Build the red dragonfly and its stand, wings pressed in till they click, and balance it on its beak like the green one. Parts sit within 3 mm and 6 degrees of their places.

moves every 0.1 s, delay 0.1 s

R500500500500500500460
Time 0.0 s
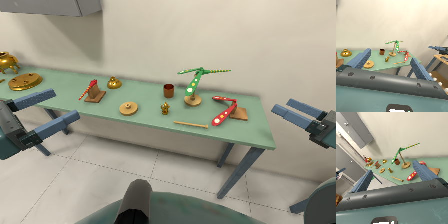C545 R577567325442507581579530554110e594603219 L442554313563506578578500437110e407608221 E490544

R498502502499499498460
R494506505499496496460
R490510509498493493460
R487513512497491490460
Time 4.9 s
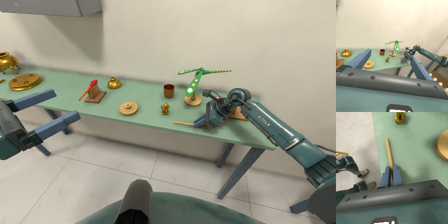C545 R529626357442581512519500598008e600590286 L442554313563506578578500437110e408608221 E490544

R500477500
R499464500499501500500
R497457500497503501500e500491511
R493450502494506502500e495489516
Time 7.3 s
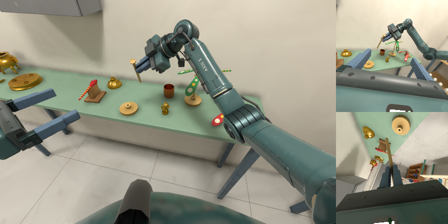C545 R466570377423561518510540409008e546575314 L442554313563506578578500437110e407608221 E490544

R468527513473529508500
R473532510478523506500
R480533507484517505500
R490529505491510503500
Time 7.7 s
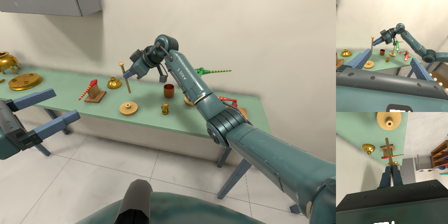C545 R454582381425561525473506404008e536576311 L442554313563506578578500437110e407608221 E490544

R495521503496505501500
R498512501
hold
hold
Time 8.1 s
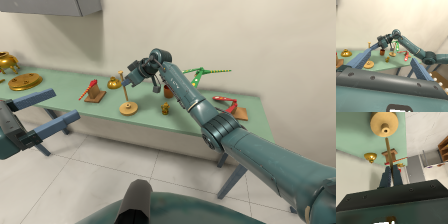C545 R451590382426561527466500406008e535578309 L442554313563506578578500437110e407608221 E490544

hold
R499505500
R497511500500500499500
R497514500
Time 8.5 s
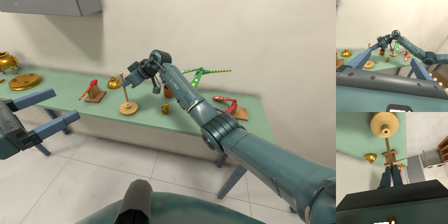C545 R451592382426562526466500406008e535578309 L442554313563506578578500437110e407608221 E490544

R498510501
R500506501
R500502500
hold
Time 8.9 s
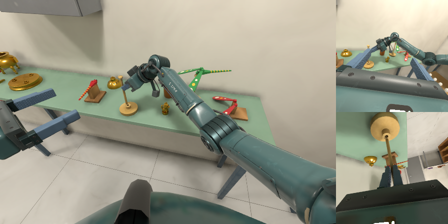C545 R450595382426562527466500406008e534578309 L442554313563506578578500437110e407608221 E490544

hold
R501501500
R501502499
R501503499
R501504499
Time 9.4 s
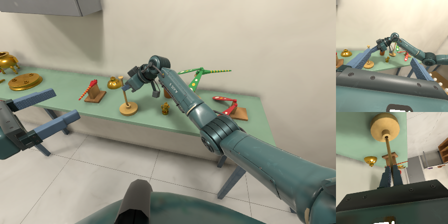C545 R450595382426562527466500406008e534579309 L442554313563506578578500437110e407608221 E490544

R501505500
R501506500
hold
hold
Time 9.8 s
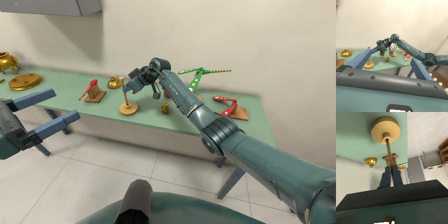C545 R451597382426562527466500406008e535580308 L442554313563506578578500437110e407608221 E490544

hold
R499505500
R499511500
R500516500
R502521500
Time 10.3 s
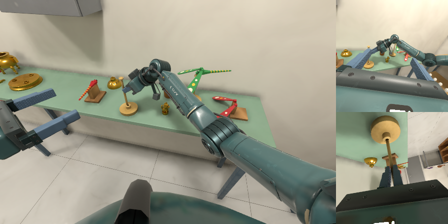C545 R450598382425560527466501406008e535581308 L442554313563506578578500437110e407608222 E490544

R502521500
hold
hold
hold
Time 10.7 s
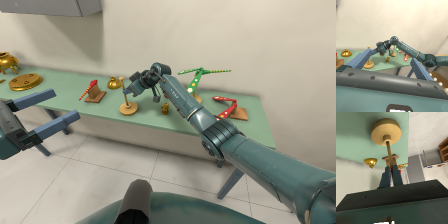C545 R450600382425560527466501406008e535582307 L442554313563506578578500437110e407608222 E490544

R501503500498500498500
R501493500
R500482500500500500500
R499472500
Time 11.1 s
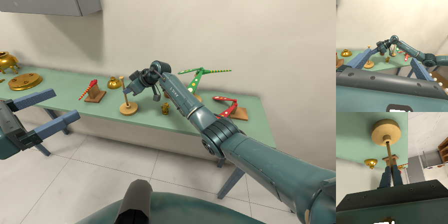C545 R451597382425561527466500406008e535580308 L442554313563506578578500437110e407608221 E490544

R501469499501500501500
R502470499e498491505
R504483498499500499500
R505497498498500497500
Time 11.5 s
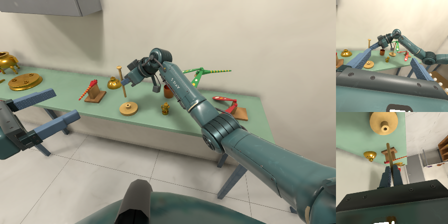C545 R451587382425560527466501406008e535578309 L442554313563506578578500437110e407608221 E490544

R504511499
R501515500
R500511500
R500504500
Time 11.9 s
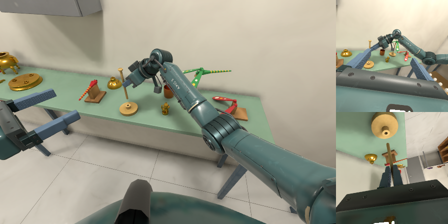C545 R452591381427563526466500406008e536579309 L442554313563506578578500437110e408608221 E490544

hold
hold
R498507501
R496513502499500499500
R495516502
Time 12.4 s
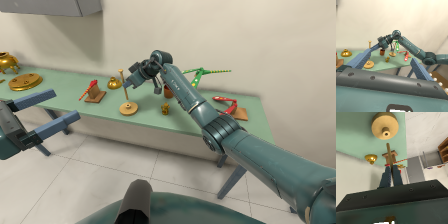C545 R452593382427563526466500406008e535579309 L442554313563506578578500437110e407608221 E490544

R496514501
R499512500
R500510500
hold
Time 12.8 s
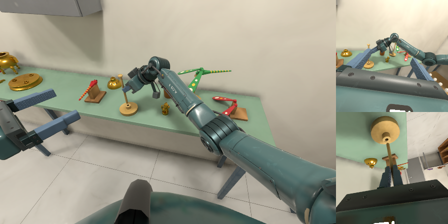C545 R451598382427563526466499406008e534579308 L442554313563506578578500437110e407608221 E490544

hold
R500500500
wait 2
R500501500
R500503500
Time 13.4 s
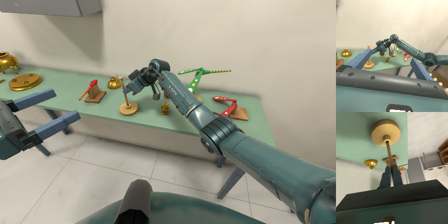C545 R451599382427563526466500406008e534580308 L442554313563506578578500437110e407608221 E490544

R500505500
R500506500
hold
hold
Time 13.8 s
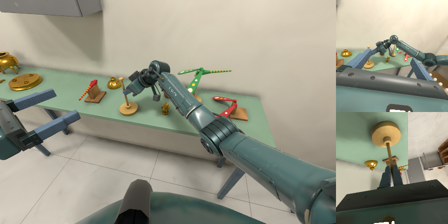C545 R451601382427563526466500406008e534580308 L442554313563506578578500437110e408608221 E490544

hold
R500506500
R500511500
R500514500
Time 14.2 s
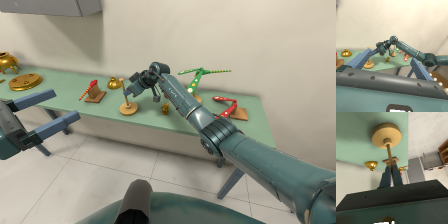C545 R451603382427564526466499406008e534580308 L442554313563506578578500437110e408608221 E490544

R500512500
R500508500
hold
hold
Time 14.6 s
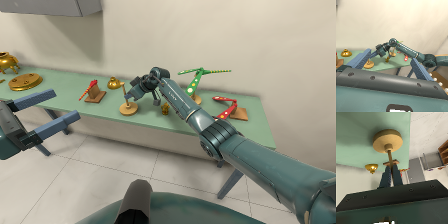C545 R451607382427563526466500406008e534581307 L442554313563506578578500437110e408608221 E490544

R501500500500500500528
hold
R500500500
hold
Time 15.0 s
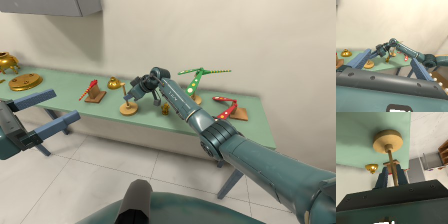C545 R451607382427563526466499406032e534582307 L442554313563506578578500437110e407608221 E490544

hold
R500500500
R501499500
R508492497
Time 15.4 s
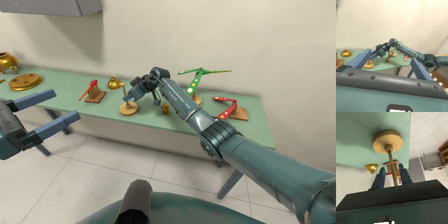C545 R451607382427563526466500406036e534581307 L442554313563506578578500437110e408608221 E490544

R516485494
R522478492
R524473491
R526465493
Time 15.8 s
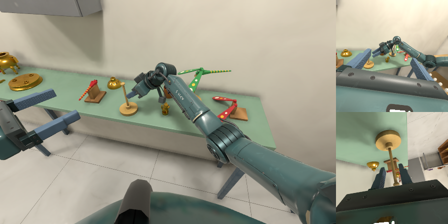C545 R459598379427563526466500406036e541585306 L442554313563506578578500437110e408608221 E490544

R527459497
R527453501e512488510
R527450503e509483513
R525449504
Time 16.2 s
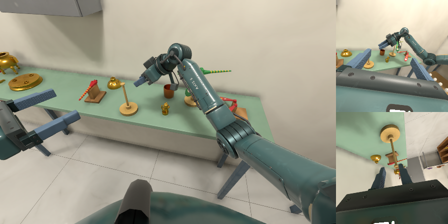C545 R471579379427563526466500406036e547581310 L442554313563506578578500437110e408608221 E490544

R525450505
R524449506
R524451506
R521456506
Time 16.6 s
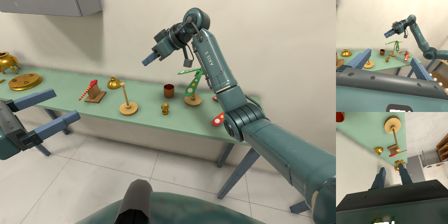C545 R481558382427563526466499406036e551570317 L442554313563506578578500437110e407608221 E490544

R518463505
R513471504
R509480503
R504490502
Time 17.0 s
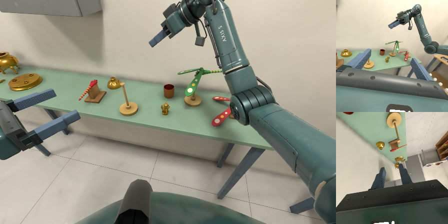C545 R487546383427563526466499406036e553561320 L442554313563506578578500437110e407608221 E490544

hold
hold
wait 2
B501500497
B504502489
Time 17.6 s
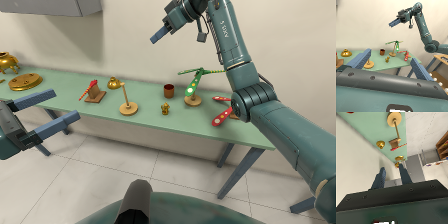C545 R487545384427563526466499406036e553560320 L442554313563506578578500437110e408608221 E490544

B509504476
B513506463
B518507450
B521508441
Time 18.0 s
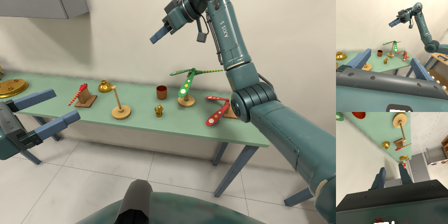C545 R487545384427563526466499406036e552560320 L442554313563506578578500437110e408608219 E490544

B525509433
B527510427
B528510421
B528510420
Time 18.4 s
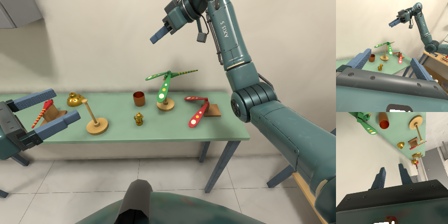C545 R487545384427563526466499406036e553560320 L442554313563506578578500437110e408608221 E490544

B529510421
B528511423
B526510428
B523509435
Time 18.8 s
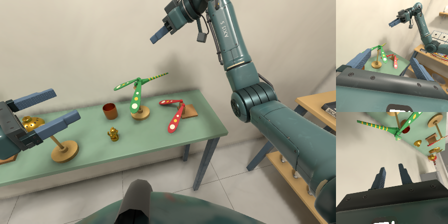C545 R487545384427563526466499406036e553560320 L442554313563506578578500437110e408608221 E490544

B520507444
B516506454
B512505466
B507504480
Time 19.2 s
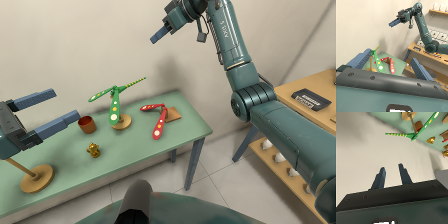C545 R487545384427563526466499406036e553560320 L442554313563506578578500437110e407608221 E490544

B503501492
hold
hold
hold
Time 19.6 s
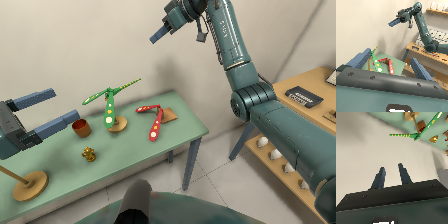C545 R487545384427563526466499406036e553560320 L442554313563506578578500437110e407608221 E490544

R500500500
hold
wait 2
E503500
E521498
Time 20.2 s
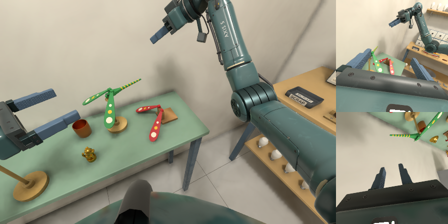C545 R487545384427563526466499406036e553560320 L442554313563506578578500437110e407608221 E490544

E551494
E585490
E611487
E620486
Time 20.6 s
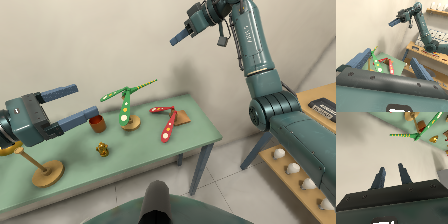C543 R521545383434563541447499415036e571561306 L461555323578506562562500422110e408609241 E503543

E609487
E581490
hold
hold
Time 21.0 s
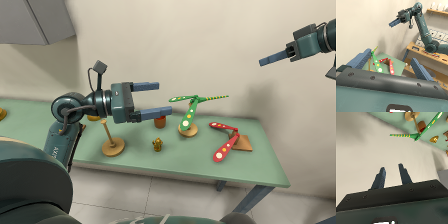C540 R580546362456563563418499443036e596562272 L502556331596506526526500404110e420610277 E526540

hold
hold
hold
hold
hold
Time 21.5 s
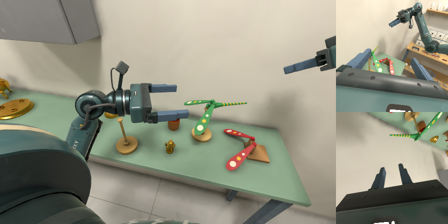C540 R589546356461563567414499450036e599562265 L509556330598506519519500402110e424610283 E530540

L494504507498497501460
L487508515496493503460
L478514523494490505460
L472517528493487506460
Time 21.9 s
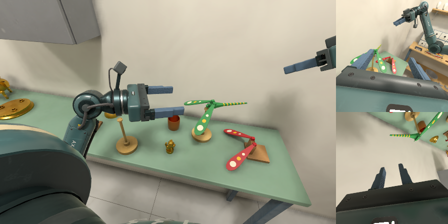C540 R589546356461563567414499450036e599562265 L504559336596511527528496404088e421609281 E530540

L466520530492485507460
L462521529491484508500
L460521527491484508500
L457522525492484508500
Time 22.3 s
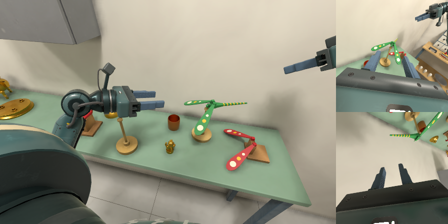C540 R589546356461563567414499449036e599562265 L491566346587523543546489412056e416607278 E530540

L454522522492484508500
L452521519492484508500e490496487
L449521517491484508500e491496488
L448521514492484508500
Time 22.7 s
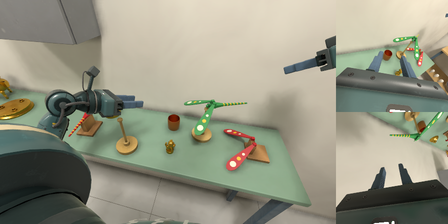C540 R589546356461563567414499449036e599562265 L469577356570540559568485429048e410605271 E530540

L446519511492484508500
L444518508492484508500
L442518506493484508500
L442517504493484508500
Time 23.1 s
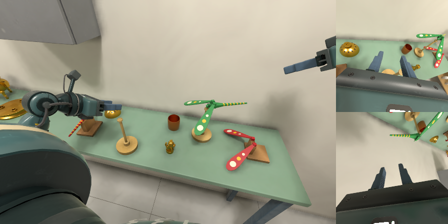C540 R589547356461563567414499449036e599562265 L445584360550554568584487448048e406602265 E530540

L441516501493483509500
L441515498494484509500
L443516496494485508500
L445517495494485507500
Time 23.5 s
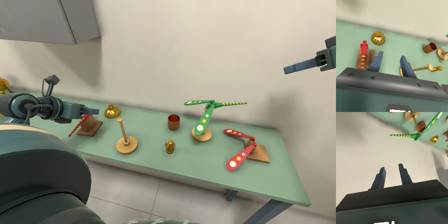C540 R589547356461563567414499449036e599562265 L424590359530564571594493467048e403600261 E530540

L452519495495487507500
L462520496497490506500
L476519498498493504500
L487517500
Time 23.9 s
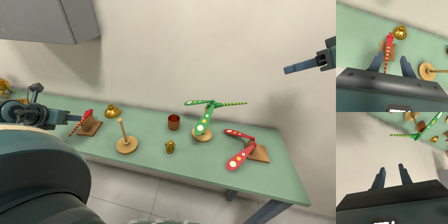C540 R589547356461563567414499450036e599562265 L404599357511570570599499485048e403599254 E530540

L496510501
hold
L501500500
hold
hold
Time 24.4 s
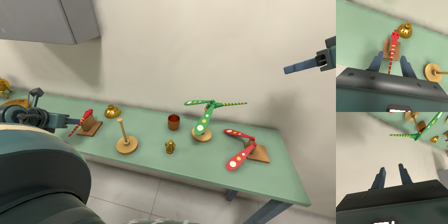C540 R589547356461563567414499450036e599562265 L403601358510571570599500486048e403600254 E530540

L500500500
L501504504500499500496
L502511510
L504518515
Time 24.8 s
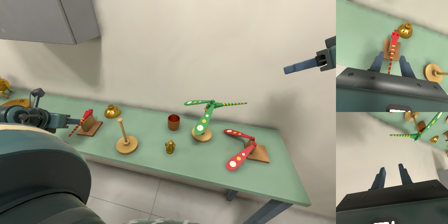C540 R589547356461563567414499450036e599562265 L404604359510571570599500486044e404600255 E530540

L505521518
L505519518
L503515515
L502512512500500501500
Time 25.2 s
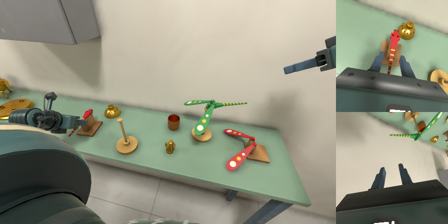C540 R589547356461563567414499450036e599562265 L405611367510571570599500486044e405602259 E530540

L502512510
L502509508
hold
hold
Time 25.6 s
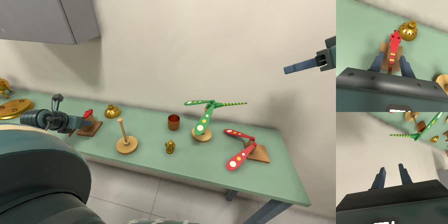C540 R589547356461563567414499450036e599562265 L406615370509571570599500486044e406602261 E530540

hold
L500500500500500500460
L500500500500500500460
L500500500500500500460
hold
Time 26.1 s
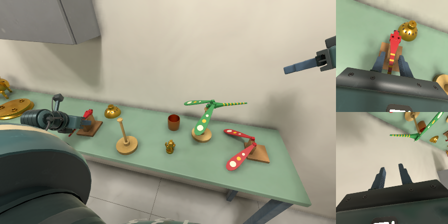C540 R589547356461563567414499450036e599562265 L406615370509571570599500486028e406602261 E530540

hold
hold
hold
hold
L499500495500504500500
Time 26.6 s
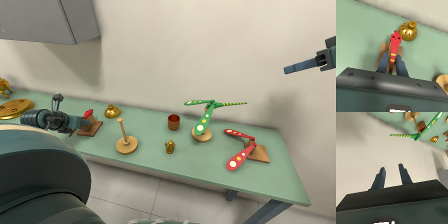C540 R589547356461563567414499450036e599562265 L406615370509571570599500487021e406602261 E530540

L499500489500508500500
L498500485500510500500e497497488
L499500485500510500500
L499500487500509500500
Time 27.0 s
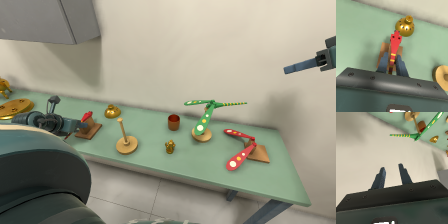C540 R589547356461563567414499450036e599562265 L406615365518571568597500474021e405601256 E530540

L499500489500507500500
L499500494500504500500
L500500498500502500523
hold
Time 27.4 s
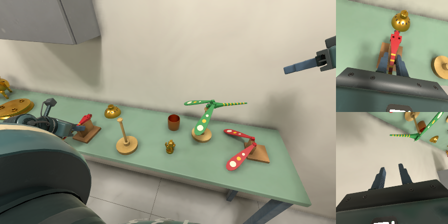C540 R589547356461563567414499450036e599562265 L405615362523571567594500467023e404600254 E530540

hold
hold
hold
hold
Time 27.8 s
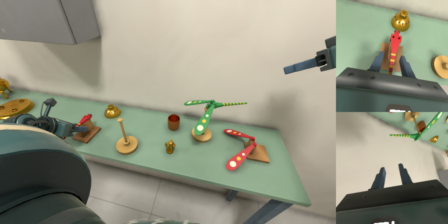C540 R589547356461563567414499450036e599562265 L405615362523571567594500467044e404600254 E530540

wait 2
L498492492
L495482484500499500482
L494472481499499499500
L498467483499500498500
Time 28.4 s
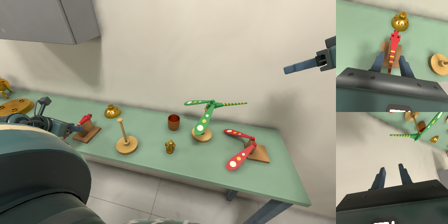C540 R589547356461563567414499450036e599562265 L404610357523571567595500468037e403599252 E530540

L511463491497500494500
L526464498494499489500
L541474504491498485500
L549488506489499484500
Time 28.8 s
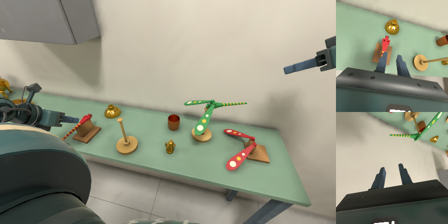C540 R589547356461563567414499450036e599562265 L414594354532572562594484470026e398595257 E530540

L555496506489500484500
L560499506488501484500
L561500505489501486500
L561499504489502487500
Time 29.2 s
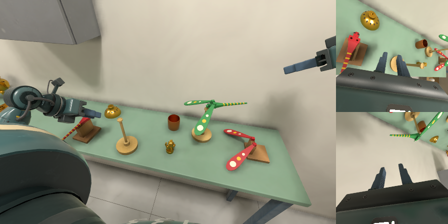C540 R589547356461563567414499450036e599562265 L438594357548572549587459474026e398595268 E530540

L561498503490502488500
L562497502490503489500
L560496500490504491500
L560494499490504491500
